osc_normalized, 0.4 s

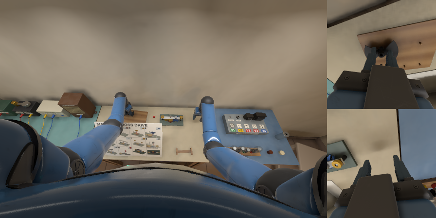R 547 -232 90, 0 0 -100, 1 -100 0, 60. L 567 349 43, 0 0 -100, -41 -91 0, 28. Base. Camera 98 6 941, 51 5 -86, 9 -100 0

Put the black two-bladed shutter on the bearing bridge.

[0.000, 0.000, 0.000, 0.000, 0.000, 0.000, -0.27, 0.000, 0.000, -0.003, 0.000, 0.000, 0.000, 1.00, 0.000, 0.000, 0.000]
